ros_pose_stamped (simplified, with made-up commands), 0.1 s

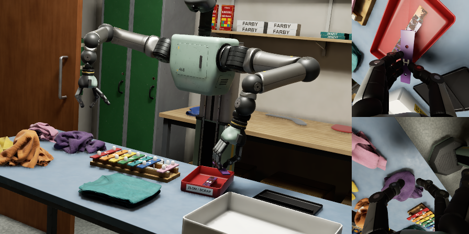R 448 -381 986, 0 0 -100, -90 43 0, 24, tips 0 -22 145, 23 102 129, 0 20 147, -23 102 129. L 435 465 902, 18 -14 -97, -79 56 -23, 9, tips 0 3 141, 23 -23 150, 0 -23 150, -23 -23 150. Base. Camera 1764 1395 1380, -73 -66 -19, -68 73 8
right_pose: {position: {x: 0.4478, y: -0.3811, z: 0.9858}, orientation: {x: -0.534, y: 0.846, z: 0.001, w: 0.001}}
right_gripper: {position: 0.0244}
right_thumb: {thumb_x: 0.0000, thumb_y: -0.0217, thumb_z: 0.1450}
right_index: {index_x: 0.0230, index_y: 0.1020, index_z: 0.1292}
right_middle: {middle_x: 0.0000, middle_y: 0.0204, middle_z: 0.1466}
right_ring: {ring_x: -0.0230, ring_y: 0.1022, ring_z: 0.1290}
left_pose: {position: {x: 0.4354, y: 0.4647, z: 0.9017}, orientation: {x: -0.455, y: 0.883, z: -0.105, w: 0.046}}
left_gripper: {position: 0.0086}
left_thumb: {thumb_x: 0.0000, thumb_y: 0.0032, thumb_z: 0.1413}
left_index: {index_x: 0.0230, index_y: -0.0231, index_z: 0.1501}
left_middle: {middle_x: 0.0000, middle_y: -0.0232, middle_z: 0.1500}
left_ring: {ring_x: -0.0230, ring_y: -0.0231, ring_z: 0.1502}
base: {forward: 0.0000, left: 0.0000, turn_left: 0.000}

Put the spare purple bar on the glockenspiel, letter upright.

right_pose: {position: {x: 0.4480, y: -0.3811, z: 0.9857}, orientation: {x: -0.534, y: 0.846, z: 0.002, w: 0.001}}
right_thumb: {thumb_x: 0.0000, thumb_y: -0.0223, thumb_z: 0.1446}
right_index: {index_x: 0.0230, index_y: 0.1020, index_z: 0.1291}
right_middle: {middle_x: 0.0000, middle_y: 0.0213, middle_z: 0.1471}
right_ring: {ring_x: -0.0230, ring_y: 0.1022, ring_z: 0.1289}
left_pose: {position: {x: 0.4545, y: 0.4082, z: 0.9017}, orientation: {x: -0.385, y: 0.915, z: -0.112, w: 0.037}}
left_gripper: {position: 0.0000}
left_thumb: {thumb_x: 0.0000, thumb_y: -0.0272, thumb_z: 0.1169}
left_index: {index_x: 0.0230, index_y: 0.0035, index_z: 0.1400}
left_middle: {middle_x: 0.0000, middle_y: 0.0025, middle_z: 0.1409}
left_ring: {ring_x: -0.0230, ring_y: 0.0035, ring_z: 0.1402}
